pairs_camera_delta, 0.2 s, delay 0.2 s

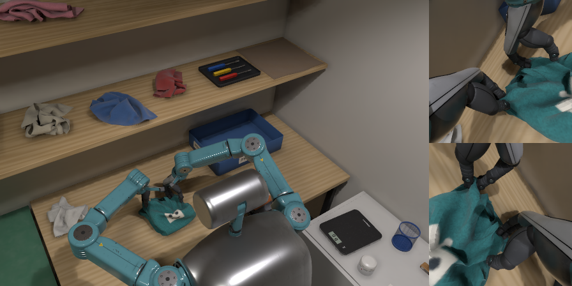R -167 235 1655, 21 86 46, -73 -18 66, 51, tips 15 14 124, 21 80 125, 4 80 126. L -281 244 1588, -1 84 53, 17 53 -83, 0, tips 16 -37 125, 21 -51 126, 6 -48 125. Base. Camera 1311, 4 -76 -65

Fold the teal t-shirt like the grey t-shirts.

R: position x=-1 y=+4 z=+2 rotation rx=+0.0 ry=+0.0 rz=-0.1 grip=+1 thumb thumb_x=+0 thumb_y=+0 thumb_z=+0 index index_x=+0 index_y=+0 index_z=+0 middle middle_x=+0 middle_y=+0 middle_z=+0 | L: position x=+0 y=+0 z=+0 thumb thumb_x=+4 thumb_y=-37 thumb_z=-19 index index_x=-3 index_y=+26 index_z=-13 middle middle_x=-1 middle_y=+11 middle_z=-6
